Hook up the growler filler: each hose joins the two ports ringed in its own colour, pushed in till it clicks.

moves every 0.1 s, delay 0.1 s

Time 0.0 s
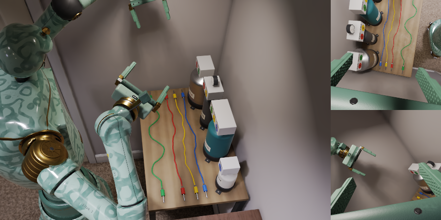C552 R492661408539507592582543462110e480708307 L492676493530590469405530495110e426633457

hold
B499500495
B497501481
R499499499 L499499499 B494502462
B491503446
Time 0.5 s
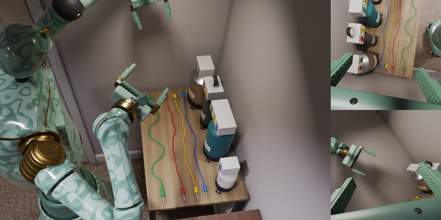C552 R491661404542508590580543459110e478708305 L494676490529590468405530498110e427633456

B489504438
B489504437
B490503443
B492502455
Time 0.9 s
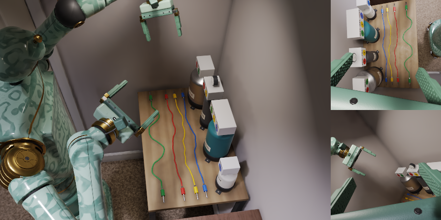C552 R485660384557507582572543446110e456708291 L503676468523590463406530515110e431633448

B495501473
hold
hold
hold
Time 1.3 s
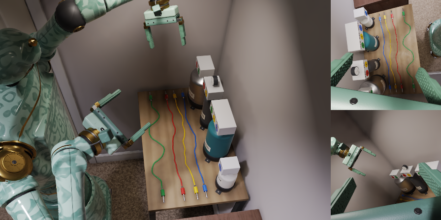C552 R482660377563507578568543441110e443708284 L505676460520590462407530521110e432633443

hold
hold
hold
R499495500e499496500 L499495500e499496500
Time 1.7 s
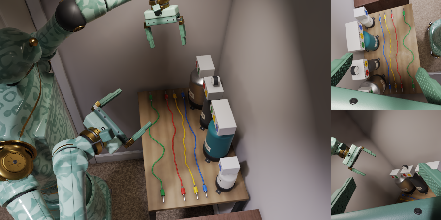C552 R482660378562507578568543441110e444708284 L505676460520590462407530521110e432633443

R498487500e498488501 L499487500e499489500
R498478500e498480502 L498477500e499483500
R498473500e498476502 L497472500e499480501
R499471500e500474502 L499472500e500481502
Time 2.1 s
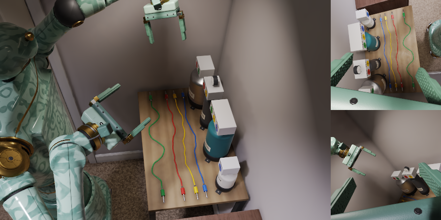C552 R481654378562507578568543441110e443703285 L505669460520590462407530521110e432629443

R500475501e499477502 L501475501e501482502
R501478501e497479501 L501479501e501483500
R501483500e494483500 L500483500e501483498
R500491500e495490500 L500491499e502489498
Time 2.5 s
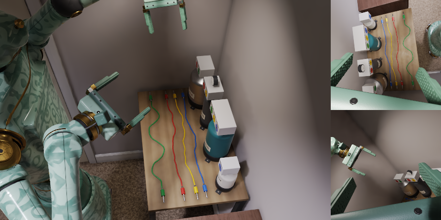C552 R482644378562507578568543441110e443693285 L505659460520590462407530521110e432621444

hold
hold
hold
hold
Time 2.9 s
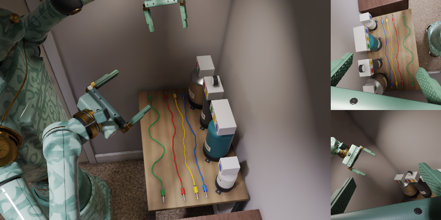C552 R482643378562507578568543441110e441691285 L505658460520590462407530521110e433618443

R500505504497498497460 L509506512501499495460
R501512509493496495460 L521514524503499490460
R503519514490495493460 L532522534505499486460
R503521516489494491460 L537524537506500483460
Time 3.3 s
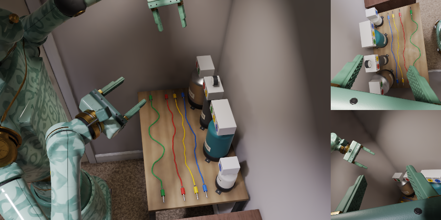C552 R482646380560509579572536441070e441692286 L511662466528589465410537521070e435620444

R501522516488493490500 L538525537508501482461
R500521514488492491500 L537525535510502482500
R500521513488492491500 L535524532511503482500
R500522513489492491500 L534523530511503482500
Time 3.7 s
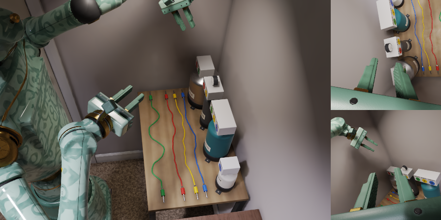C552 R483655386553515583582516445030e442693286 L526673481548583474421555529029e443630449

R499522512489492491500 L532523529513504483500
R499521511489493492500 L530522527514504484500
R499520509489493492500 L528520525514504485500
R499521509489492493500 L526520524515503486500
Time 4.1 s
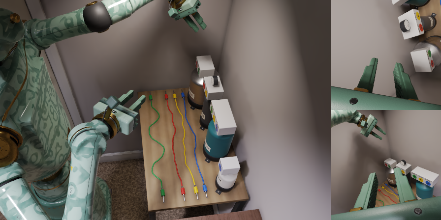C552 R483664391547522586588497453030e442694287 L539682493565574484437564544029e449640452

R499522508490491493500 L524519523516503487500
R498522507491491493500 L522519523517503487500e508522506
R498522506491491493500 L520518522517504488500e506523506
R498523505491491493500e500500501 L518517520518503489500e506524505
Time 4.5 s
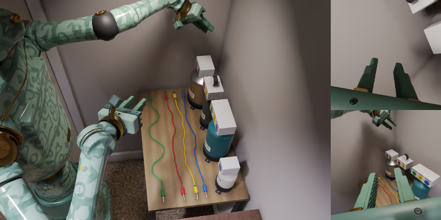C552 R483674395538529588592482466030e442694287 L548690502577564496451562561029e453650455

R498524505491491494500e500501499 L516516519518503491500e505526504
R498524504492491494500e500502501 L514515518519502491500e504525504
R498523503493491494500 L512514517519502492500e504525503
R497523502493490495500 L511513515519502493500
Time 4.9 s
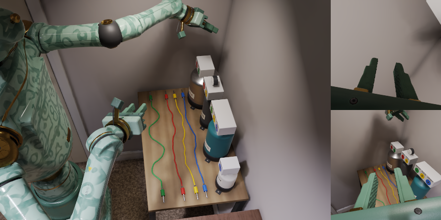C552 R482683397530536588593469481030e442695287 L555697510584554508461549578029e455660457

R497524501494490496500 L509512514520502494500
R497523501495490496500 L508511513520502495500
R496523501496490496500 L507510512520502496500
R495523501496490496500 L506508510520502497500
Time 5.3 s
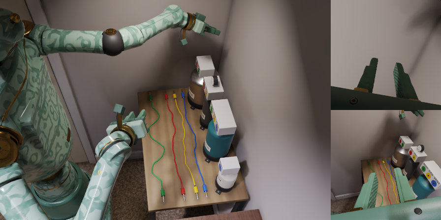C552 R481693397520541589593462497030e441697287 L559702516588544519467528590029e455670458

R495523500497491497500 L504508509520502497500
R495522500498491497500 L503506508519502498500
R494522500500491498500 L502505507520502499500
R493520500501491498500 L502504506520502499500
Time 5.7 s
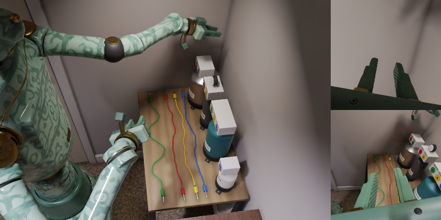C552 R479704397509543590590458512030e439700288 L561705520590534528471498596029e455681459

R493519499502492498500 L502504504520502500500
R493518500502493498500 L501501503520502500500
R493518500503494499500 L501500502520502500500
R493517500505494500500 L500499501520502500500
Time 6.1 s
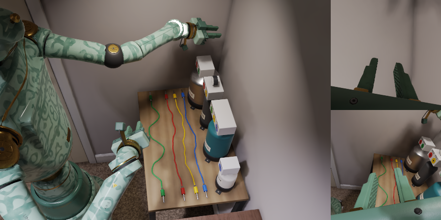C552 R477711397501541591587455519030e437703288 L561707521590527533474474593029e454687460

R493516500506495500500 L500497501520502501500
R493515501506496500500 L499496500520502501500e496514500
R493514501507498501500 L499495500520502501500
R493513501508499501500 L498494499520502500500
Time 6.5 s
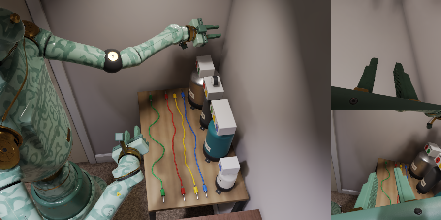C552 R474718397495533594586454520030e433708288 L562706522591518537477448582029e452694460

R494512501508500501500 L497493498520502500500
R494511501508501501500 L497492497520502501500
R495510500509502502500 L496490496520502501500
R496509500509504503500 L495490495520503500500
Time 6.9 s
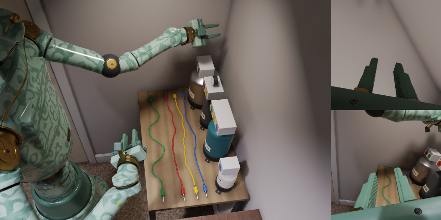C552 R472723398496521598587453514030e428715289 L561703521592509538480426565029e449701461

R497509500509506503500 L494490494520503500500
R498508501509507504500 L493490493519503500500
R500507500510509504500 L492490492520503500500
R501507499510510505500 L490491490520503500500
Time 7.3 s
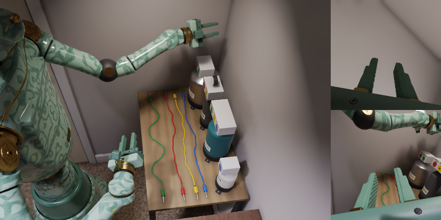C552 R471726397503508600590457501030e420721290 L558699518593500536483411542029e445709463

R501507498509512506500 L488492487520504499500
R503507496509513506500 L486493485519504499500e483523509
R505506495509515507500 L484496483519505500500e481524509
R507506494508516508500 L482497481519505500500e479524512
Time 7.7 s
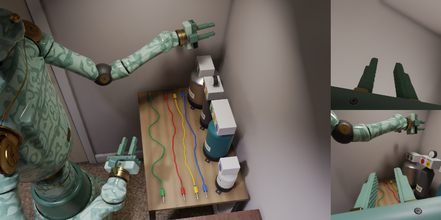C552 R472730396521496598592466479030e409728293 L553696513595490529485402516029e439719467

R507505493508516508500 L480500480519505501500e476524514
R508504492508517508500 L479502480518505501500e475522514
R508504491507517508500 L477506479517506502500
R509503490507518508500 L476508478517506502500
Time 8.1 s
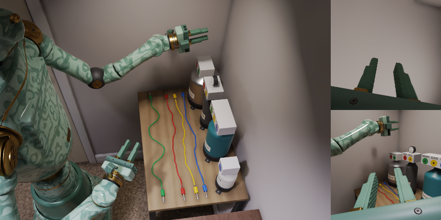C552 R475732393544490589587481455030e397734297 L545696504597486519488401491029e430728471

R510502489507517508500 L475509477516505503500
R510503488507518508500 L475511478516505503500
R510502488506518507500 L474513477516505504500
R510502488506518507500 L472516477517504505500e471514507
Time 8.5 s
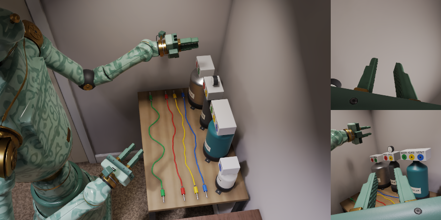C552 R480733388566488574574496433030e387737302 L535700494599488508491405469029e418736476

R510501488506518507500 L471517478518503506500e471513503
R510501487505518507500 L471518477518503507500
R509502488504518506500 L472519478518502508500
R509502490504517506500 L472520479518502508500
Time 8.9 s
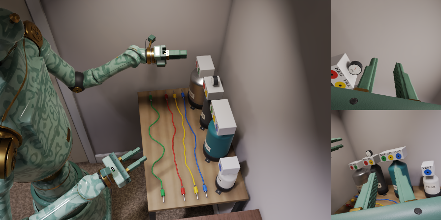C552 R484734383584491554555507417030e380740310 L523708484600496501497415447029e406742478

R508502491503516506500 L473521481518501508500
R508502491502515506500 L474521481519500508500e476508495
R507503492501515507500 L475521482518500509500e478507491
R507503493500514507500 L475521483518499509500
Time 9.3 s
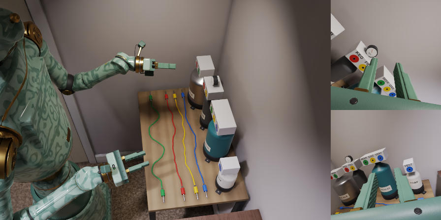C552 R487735379594498534534515407030e377743318 L512716475600508501506433426029e395745477

R507503493499513508500 L474521484518499509500
R507504494498511509500 L474521485518499510500
R506504494498510510500 L474520486517499510500
R506505493497509511500 L474520486517498510500
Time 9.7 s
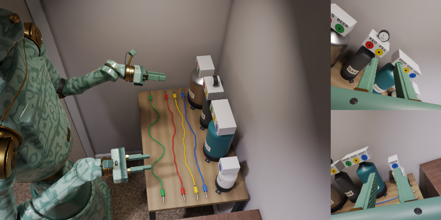C552 R490737377598510517515515402030e379745325 L501725468598521506515455412029e386747473

R505503492497508512500 L472520486517499510500e478503486
R505502492497507513500 L470520486516500510500e477502487
R504500492498504512500 L472518489514500509500e478500491
R502499493498502510500 L477514492511501508500e482499495
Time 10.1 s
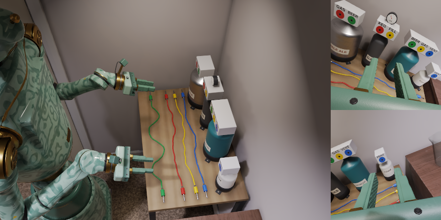C552 R492739374596527506502513401030e383747331 L489733463594533513521479404029e376749468

R501499495499501507500 L487508495506501505500e490499497
Le497500499
hold
L500500500
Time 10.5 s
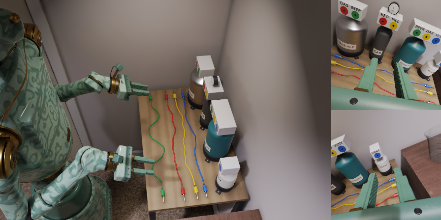C552 R493738372594535505501512401030e386748333 L485736461592537515521488403029e371748467

hold
B503501500
B508502500
B513504500
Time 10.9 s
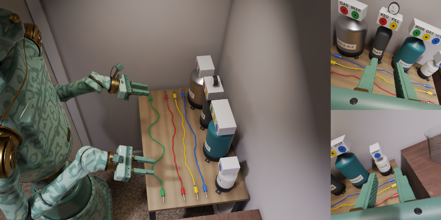C552 R493738372594535505501512401030e386748333 L485736461592537515521488403029e372748467

B518506501
B523508501
B527508501
B531509500
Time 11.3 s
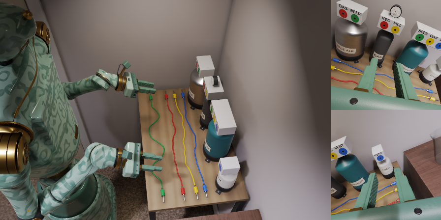C552 R501738376594535505501512401030e393748336 L493736465592537515521488403029e378748470

R501500500 B534510501
B535511501
B536512501
B536512500
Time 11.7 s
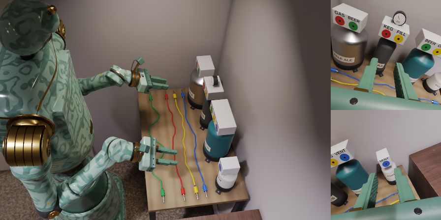C552 R515738383594535505501512401030e406748342 L506736471592537516521488403029e391748476

B535511501
B533510501
B530509501
B527508500
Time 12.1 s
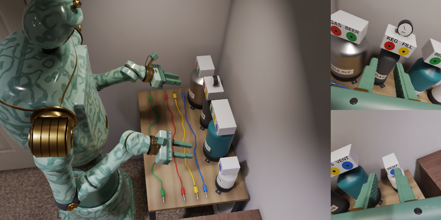C552 R529738389594535505501512401030e420748349 L520736478592537516522488403029e405748482

B523507500
B518506500
B513504501
B508502501
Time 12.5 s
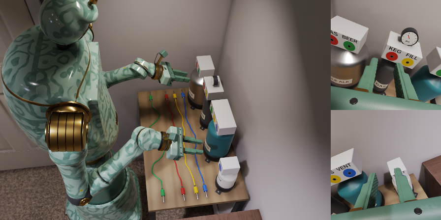C552 R537738393594535505501512401030e430748353 L528737482592537516522488403029e414748486

L499499499
hold
hold
hold
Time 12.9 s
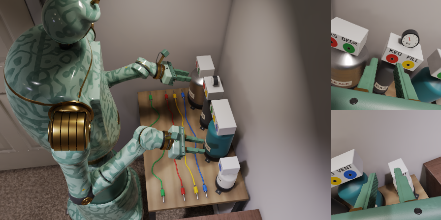C552 R538738394594535505501512401030e432748354 L529736482592537516522488403029e416748487

hold
R501503492503499502500 L499502507498501502500
R501506483506498504500 L496504516495502504500
R502509471509497508500 L494505526492503507500
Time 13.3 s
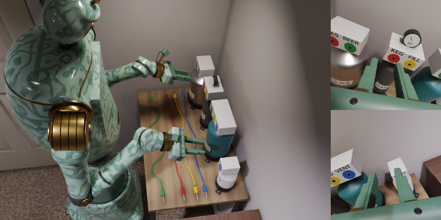C552 R538739392593536507502514401030e432748352 L529737484591539514521486403029e416748488

R503509463512496512500 L493506533491503510500
R503507462512497515500 L493505534491501512500
R503504465511499517500 L492503531492499514500e513497517
R503501470510501518500 L492502527493497515500e520499507
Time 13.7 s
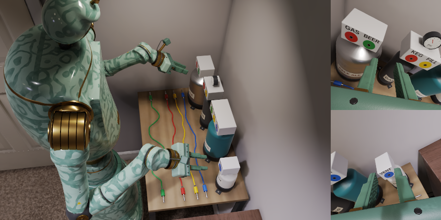C552 R540743377585550517502530405030e434744337 L526739497585553507522477405029e417747500

R503499476509502518500 L493501522494495515500
R503498483506504518500 L494502517496492515500
R503498489504507518500 L495503513499490514500
R503501495503509518500 L496506508501488513500
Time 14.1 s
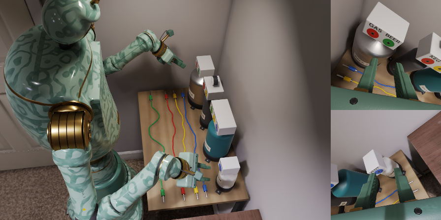C552 R541742368571568520489539409030e444740329 L523740506571569509535475409029e426746502

R503504501501511517500e535501517 L497509505502487512500
R504509506499513516500 L497513502504486511500
R504514510497514514500 L498517500505485510500
R504520514496515512500 L499522498506485507500
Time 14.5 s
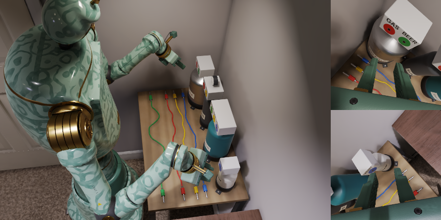C552 R543746370554584509463533413030e461741338 L522746507554580525557487419029e436747492

R503524516495516511500 L499525497507484505500
R503529518494517509500 L499530497508485504500
R503533519492517507500 L500533497508485502500
R503537519492517505500 L500536498508485500500
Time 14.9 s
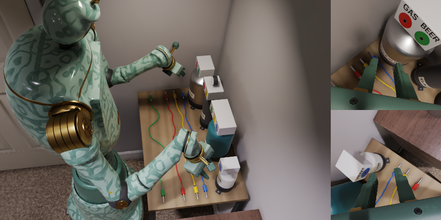C552 R544756376543590492442521421030e465742348 L522756506543580542572498431029e436747489

R502539519492517504500 L500537500508486499500
R501541518492518502500 L500539501508487497500
R501542517491518501500 L500541501508487496500
R501544516491517501500 L499543502508487495500
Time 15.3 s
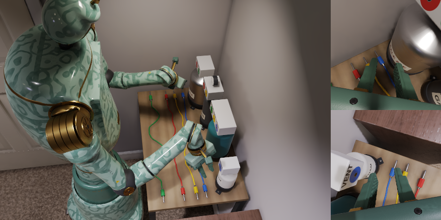C552 R545772384534590471423508437030e468743360 L522772506534573560585503447029e434747489

R501543514492517500500 L499542502508487495500
R500542511493516500500 L498539502508488494500
R499537508494514500500 L499534502507490495500
R499530505495511499500 L498527502505492496500
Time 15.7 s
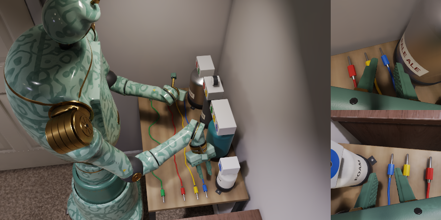C552 R545790389524585453410501456030e473740371 L522789507527562573593502463029e437747486

R499521503497508499500 L499520501503494497500
R499511501499504500500 L499510500
hold
R499500500500500500500 L499500500500500500500
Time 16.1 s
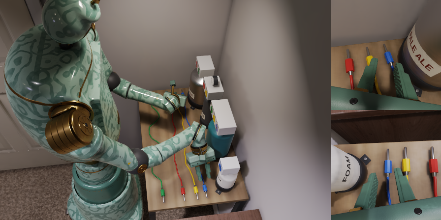C552 R545797390519583447406500466030e477737377 L521796508524558578595500470029e440746484

L499500500
hold
hold
hold
R501511495500503500500
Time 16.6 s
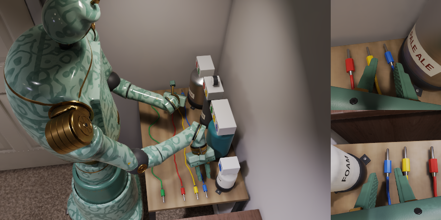C552 R545797390519582447406500466030e477737377 L521796508524558578595500470029e440746484

R502523490500505500500
R503525488500504500500
R503521491
R501515494501500500500
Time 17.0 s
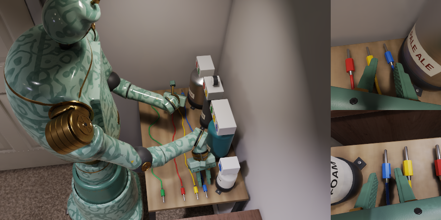C552 R546806386516582446404499470030e480735378 L521796508524558578595500470029e440746484

R501509496
R500504497
hold
hold
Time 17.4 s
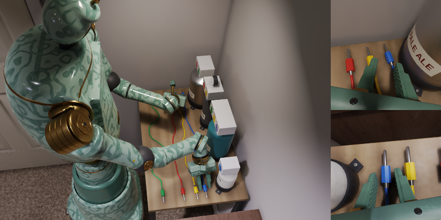C552 R546809384516583446404500470030e482733378 L521796508524558578595500470029e440746484

R500500500
hold
hold
hold
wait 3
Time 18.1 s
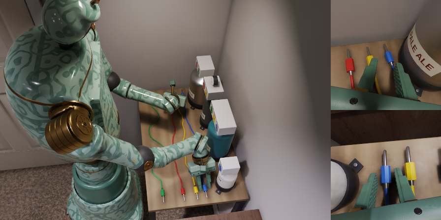C552 R546809384516583446404500470030e482733378 L521796508524558578595500470029e440746484

hold
R499499500500500500470
hold
R500500500
hold
R499496500 L500500499499500500500
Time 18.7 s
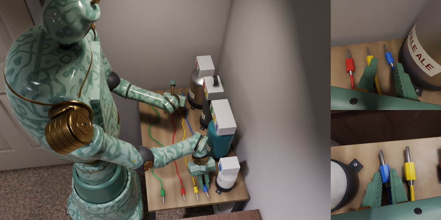C552 R546809384516583446404500470015e482733378 L521796508524558578595500470029e440746484

R498488500501499500500 L500500496497501501500
R495477499502498501500 L500500492495501502500
R490467498502498501500 L499500489493501503500
R482461496502497501500 L500500487491502503500
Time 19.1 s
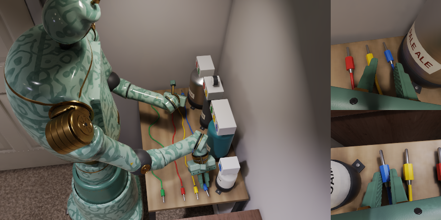C552 R545805385517584448405500469015e479736375 L521796506524562575595501469029e440747483

R475459493502497501500 L501500486490502503500
R468460491502497501500 L502500486490502503500
R463464489502497502500 L503500486491502504500
R459468488502497502500 L504500487491502504500
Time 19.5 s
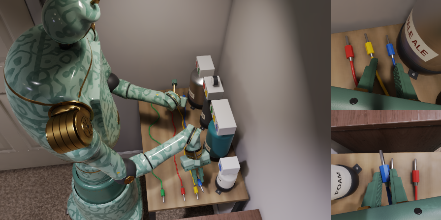C552 R536788382518586453407500464015e465744370 L522796501523572566594500467029e440747481

R456473488502498502500e458509499 L505500487491502503500
R454478488502498502500 L505500488491502503500
R453482488502498502500 L506499488491502503500
R454486488502498502500 L506499489492502503500
